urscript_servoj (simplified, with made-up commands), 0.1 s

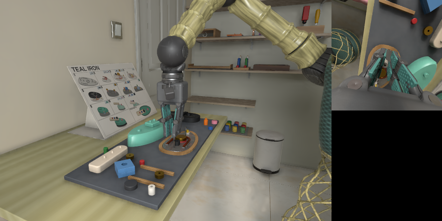R joints 130 16 42 100 -50 -56 -5, 740 -22 87, 0 0 -100, 85 -52 0, 14. Torso joints 511. Camera 830 582 306, -11 -96 -25, -99 12 0
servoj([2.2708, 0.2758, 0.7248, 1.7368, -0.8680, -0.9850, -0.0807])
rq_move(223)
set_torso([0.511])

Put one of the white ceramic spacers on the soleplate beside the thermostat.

servoj([2.2660, 0.2737, 0.7213, 1.7363, -0.8707, -0.9786, -0.0802])
rq_move(233)
